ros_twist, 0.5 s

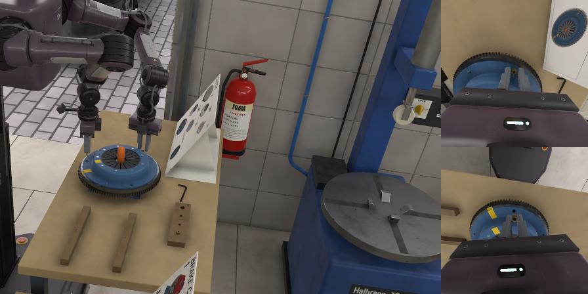R 249 -3 119, 0 -1 -100, -23 97 -1, 11. L 429 104 92, 0 0 -100, 99 -16 0, 17. Base. Camera 644 -1544 1119, 3 86 -51, 99 5 15

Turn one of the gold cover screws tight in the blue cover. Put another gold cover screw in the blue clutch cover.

right_twist: {linear: {x: -0.001, y: 0.000, z: -0.001}, angular: {x: 0.01, y: 0.00, z: 0.03}}
right_gripper: {position: 0.000}
left_twist: {linear: {x: -0.001, y: -0.004, z: -0.018}, angular: {x: 0.00, y: 0.00, z: 0.16}}
left_gripper: {position: 0.000}
cmd_vel: {linear: {x: 0.000, y: 0.000}, angular: {z: 0.000}}
